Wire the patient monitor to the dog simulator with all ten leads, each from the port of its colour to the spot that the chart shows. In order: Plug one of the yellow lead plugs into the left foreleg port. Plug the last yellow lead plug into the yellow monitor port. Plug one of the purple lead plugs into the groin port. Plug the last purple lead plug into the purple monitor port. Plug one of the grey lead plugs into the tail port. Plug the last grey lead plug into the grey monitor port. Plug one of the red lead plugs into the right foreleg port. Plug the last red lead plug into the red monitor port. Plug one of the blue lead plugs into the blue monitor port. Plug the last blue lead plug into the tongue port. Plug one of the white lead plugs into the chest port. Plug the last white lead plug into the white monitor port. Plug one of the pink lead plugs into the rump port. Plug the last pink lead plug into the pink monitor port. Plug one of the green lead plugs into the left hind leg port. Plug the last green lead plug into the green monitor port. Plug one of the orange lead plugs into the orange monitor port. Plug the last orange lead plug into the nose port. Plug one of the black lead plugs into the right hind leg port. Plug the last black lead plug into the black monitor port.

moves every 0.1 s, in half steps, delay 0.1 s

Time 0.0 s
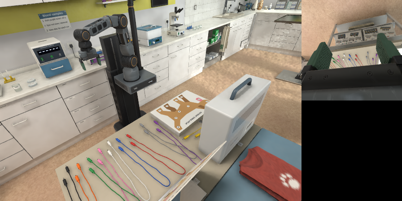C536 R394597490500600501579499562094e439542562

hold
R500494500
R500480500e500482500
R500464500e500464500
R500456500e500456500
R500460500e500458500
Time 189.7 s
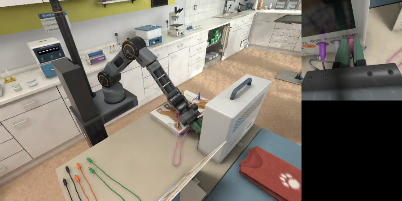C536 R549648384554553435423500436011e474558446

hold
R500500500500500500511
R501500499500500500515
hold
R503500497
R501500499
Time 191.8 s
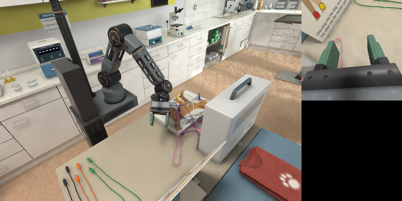C536 R494632380476553419404501528060e458543453

R382516483499568501500
R384516485500568503500
R387518485501570501500
R388518486500570500500
R389516487500568500500
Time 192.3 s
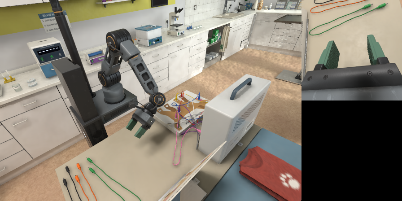C536 R462637375432553449440500580060e456547442

R388516486500568500500
R394516486500566500500
R395516487501566501500
R394516489501566501500
R395516487500566500500
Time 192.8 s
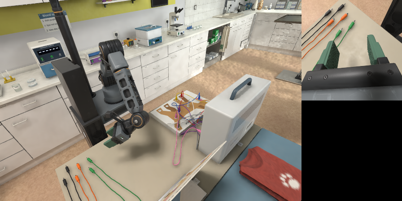C536 R435641372416553495494500600060e448555426

R398520487500566500500
R405526489500562500500
R431542491499546501500
R456552494499530501500
R480536497500514500500
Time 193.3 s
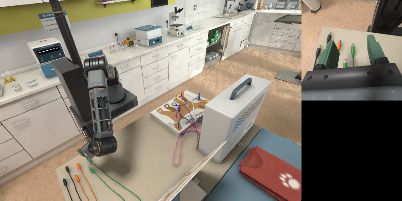C536 R407649369429553547555500583060e433568411

R494512500
hold
hold
hold
hold
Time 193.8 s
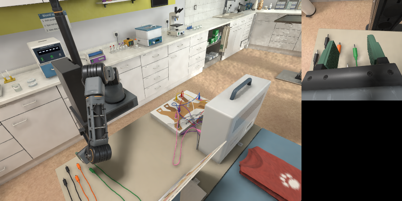C536 R404653369432553551560500580060e431572408

R500510500500500500463
R501522499
R500538497500498500500
R500548497
R500548497
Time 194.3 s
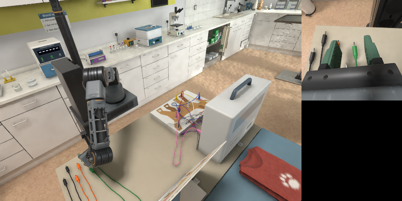C536 R404659368432553550560500580044e431575406

R501542499
R500536500
R500532500
R500524500
R500516500500500500477
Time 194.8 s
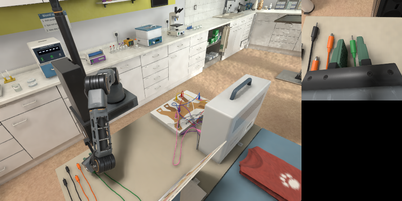C536 R404670368432553550559500580023e431583403

R500506500
hold
hold
hold
hold
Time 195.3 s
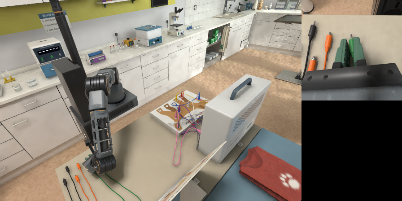C536 R405671368432553551560500580012e432585403

hold
hold
R497484500
R497460500
R500434500
R504418504499498499500
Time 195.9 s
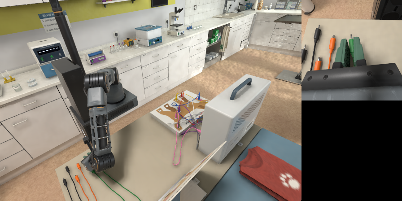C536 R404665368432553550559500580012e431581404

R521416518494490492500
R543426536488482483500
R570448557484470471500
R592470572481460459500
R602478582482458455500
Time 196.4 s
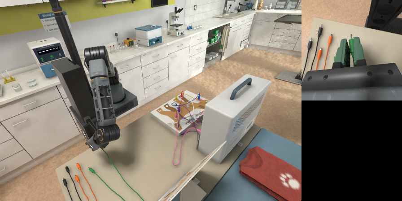C536 R416647377435569531543500590012e434557419

R604480582485458452500
R604480582489456451500
R604480585494456449500
R606478586499456449500
R606476586502456449500
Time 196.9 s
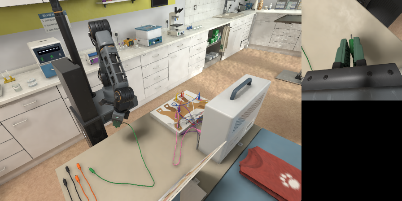C536 R444641400467594501503500600012e435536452

R607476588508456449500
R609476589512456450500
R610474590515456450500
R607472593520456450500
R607472596525454452500
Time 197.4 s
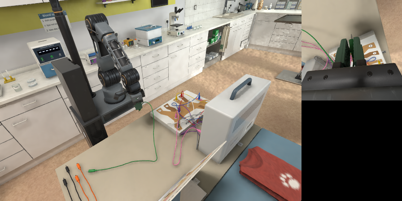C536 R473634425511599505462500593012e426531472

R606478595526456456500
R596500585526460461500
R579530571526466467500
R550568543518480479500
R521594515
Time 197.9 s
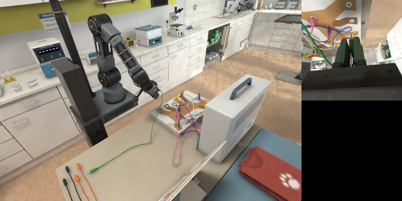C536 R496634446536587533433499575012e431532469

R504592501
R499574499
R499550499
R500530500
R501514499
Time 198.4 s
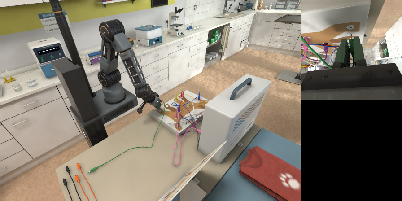C536 R498656448538585537431500573012e448538456

hold
hold
hold
R499504501
R499508501
R499510501
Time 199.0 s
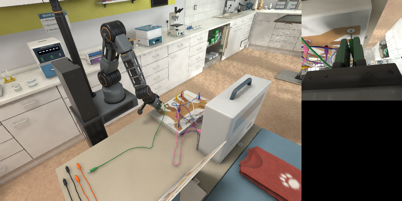C536 R498657448538585536431500573012e450539455

R500508500
R500510500
R499514499
hold
hold
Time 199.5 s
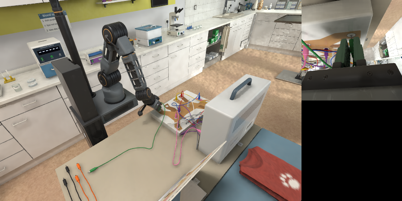C536 R498660448539584537432500573012e452540453

hold
R500512500
R500522500
R500522500
R500520500
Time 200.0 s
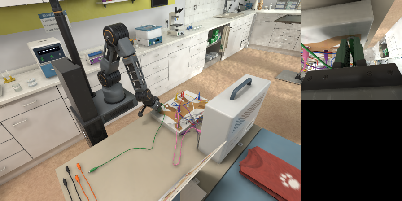C536 R498662448539584537431500573012e453541451

hold
hold
R499504499
R499498499
R499496499
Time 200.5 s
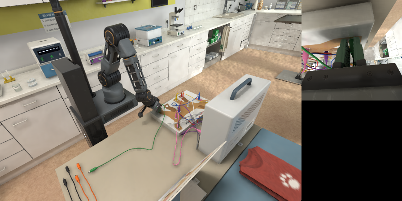C536 R498663449539584537431500573012e454542451

hold
hold
R499500499500498500511
R499502499500498500515
hold
hold
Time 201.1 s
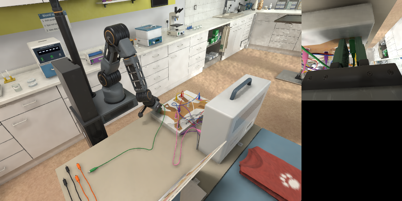C536 R498663448538585537431500572022e454542451

hold
R500498500
R497480497
R493454496
R487424490
R484404485
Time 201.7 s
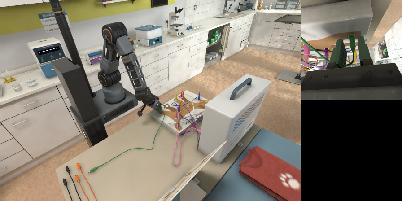C536 R498658448538585537431500572027e450539454

R483396483
R478400479499500501534
R457426455489502511500
R434460427479502524500
R419492408471502533500
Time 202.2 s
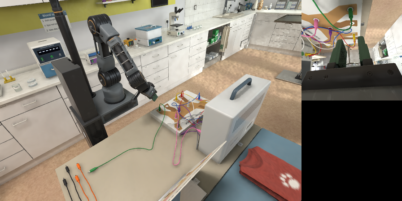C536 R490633441536587533432500573027e430531469

R411516397465504539500
R408526394464504540500
R405526391462504542500
R406524392462504542500
R405522394465504542500
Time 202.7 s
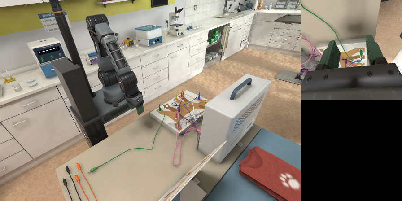C536 R466636414504600503434500575060e429532467

R404522392464504543500
R405520394462504542500
R408518397465504542500
R408516397465504542500
R409516395464502543500
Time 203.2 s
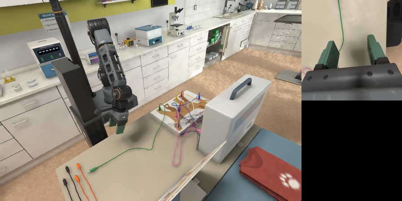C536 R440641385466590473437500578061e433535453

R407518395465502544500
R409526398467504543500
R419534408468504539500
R447540440478502526500
R476544473490500513500
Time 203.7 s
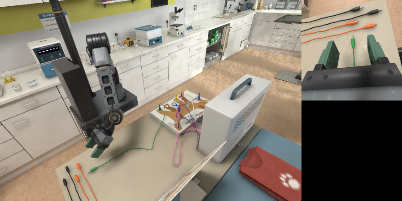C536 R416647358436559452440500580061e435548429

R493528493
R499510499499498501500
R500502500
hold
R503504500500500500463
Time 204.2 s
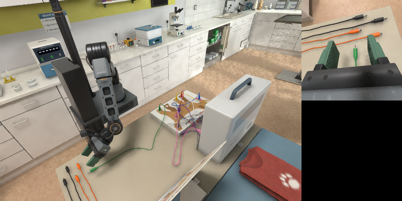C536 R412653354433553449439500580061e436554423

R501510501500502500500
R501520501500504500500
R503538500500508500500
R504550499500510500500
R503548500500508500500
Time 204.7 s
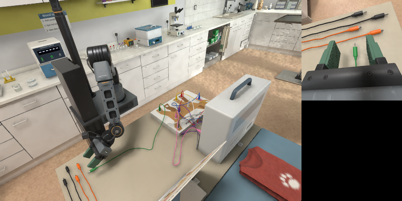C536 R413657354431553450441500581056e437558419

R501540501500506500500
R501536501
R503532500
R501524501
R500516500500500500477
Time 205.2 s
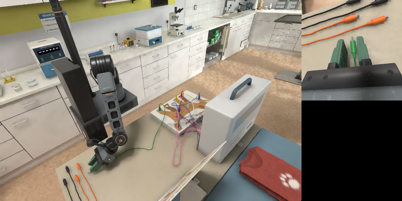C536 R413669354428553454446500584024e440566413

hold
hold
hold
hold
hold
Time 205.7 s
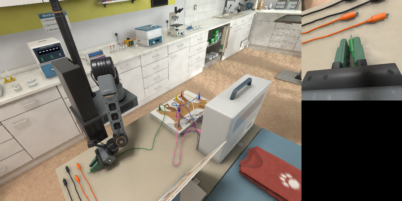C536 R413671355428553455446500584012e440568412

hold
hold
R500486500
R500464500
R500438500
R504420504
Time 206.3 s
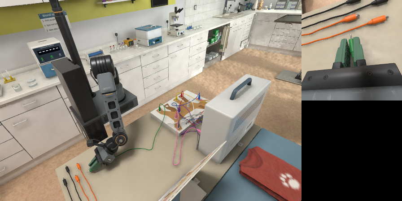C536 R413667354429553454446500584011e439565414

R523414511500494500500
R548420522500486500500
R581440537500476500500
R607462548500470500500
R620474552500468500500
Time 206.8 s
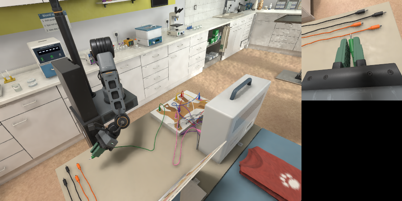C536 R424647359434553447437500578011e441549430

R624476553500466500500
R622476555500464500500
R622476555500464500500
R622476555501464501500
R622476555500464500500
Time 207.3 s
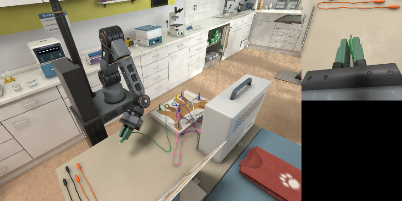C536 R457639374455553428416500554011e449542446

R624476556501464499500
R624476556501466499500
R624478556500466500500
R627480556500464500500
R627484556501464499500
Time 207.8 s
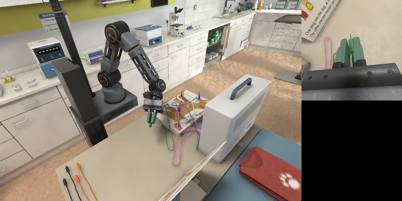C536 R491632389480553417403500523011e455540458

R625488558501464499500
R628492560500462500500
R630496559500462500500
R630500559500464500500
R630500562499462499500
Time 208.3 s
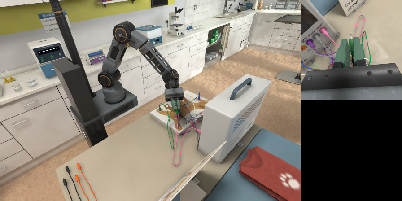C536 R525629405508553416401500490011e463543465

R627500562499462499500
R627500562501464499500
R628500560501464499500
R628502560500462500500
R624508559500462500500
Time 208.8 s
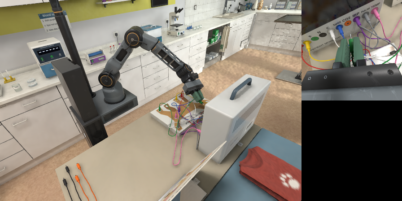C536 R560629422536553423410500457011e475551470

R620522555501466499500
R588556530500476497500
R555584503499488499500
R537580482500494500500
R529560473
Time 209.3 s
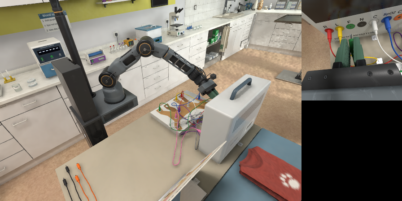C536 R586640432553553434423500437011e489567471

R521532473
R514510480
R507502490
hold
hold
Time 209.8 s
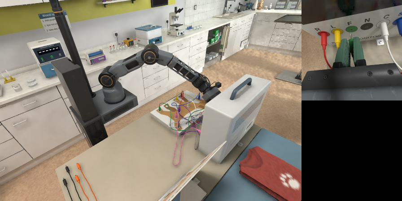C536 R591648427554553435423500436011e493575468

hold
R501500493
R504502487
R505502489
R506500494
R507500493
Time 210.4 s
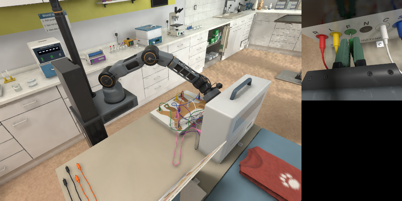C536 R592648425554553435423500436011e494576467

R508500489
hold
hold
hold
R508498491
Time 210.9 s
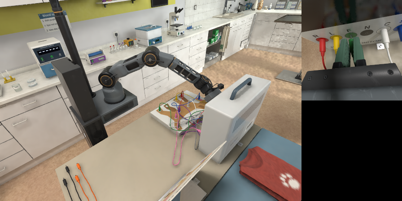C536 R593648424554554435423500436011e494578466

R514498483
R515500481
R514500483
hold
hold
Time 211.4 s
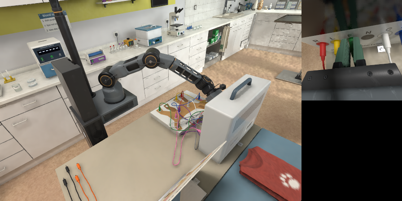C536 R595648422554554435423500436011e495580465

R503500497
R499500501
R497500503
hold
hold
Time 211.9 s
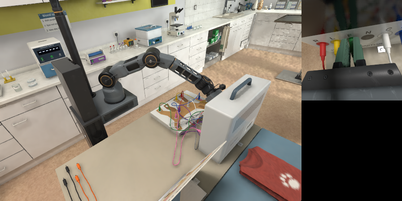C536 R595648422554553435423500436010e495579465

R499500499500500500512
R500500497500500500516
hold
R501498499
hold
R499492501
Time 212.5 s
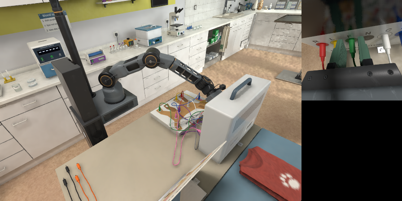C536 R595648421555553435423500436026e495580465

R486462514
R475426529
R471408536
R476418530
R486448517
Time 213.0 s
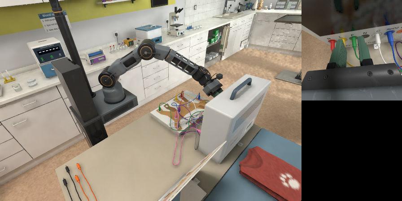C536 R590632427555553435424500435026e489568468

hold
hold
hold
B499500500
B490500500
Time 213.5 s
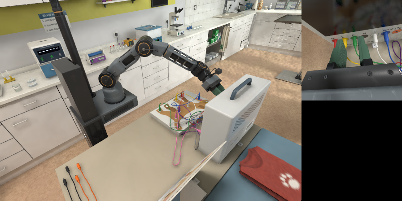C536 R589628429555553435423500436026e486563470

B475500500
B463500499
B459500499
B465500499
B479500499
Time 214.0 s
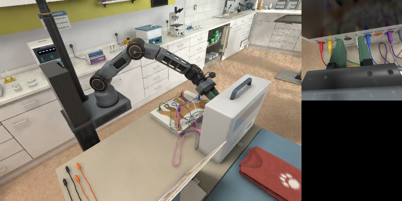C536 R576628418555553435424500435026e475563460

hold
hold
hold
hold
hold
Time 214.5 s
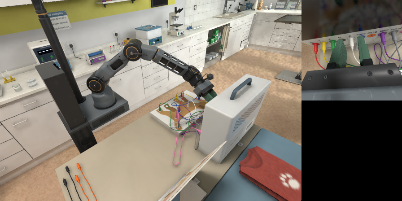C536 R574628416555553435423500436026e471563457

hold
R472500489500514500534 B500500500
R437502475500530500500
R402502463500546500500
R378504454500560500500
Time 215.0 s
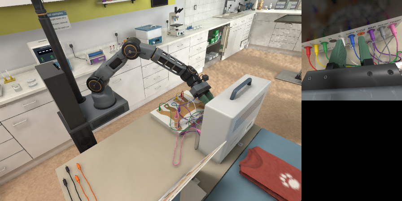C536 R565628412544553428415500448033e470561457

R365504450500568500500
R364504451501568501500
R361504451501568501500
R359504453500568500500
R359506455499570501500
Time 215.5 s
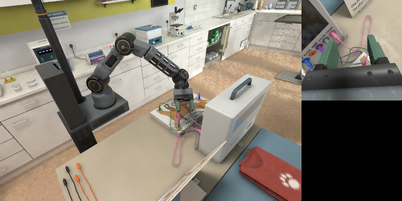C536 R528629399495553416400501506060e463554455

R362508458500568503500
R365510458501568501500
R365512458500568500500
R364516460500568500500
R367518462501568501500
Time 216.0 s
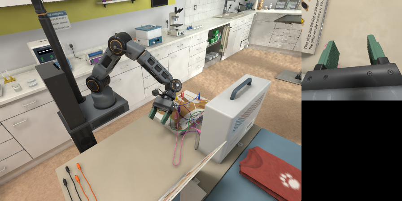C536 R491632388446553435423501564060e458551446

R368518464501566501500
R369518465500566500500
R369518465499568501500
R369518465501568501500
R372518465501566501500
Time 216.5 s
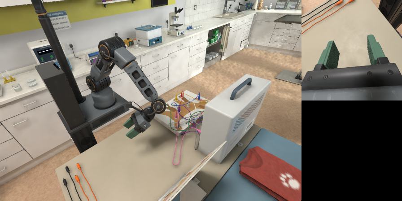C536 R458637379419553474470500595060e450552431

R372518465500566500500
R374518464500566500500
R378516465500566500500
R378516465500566500500
R379518464500564500500
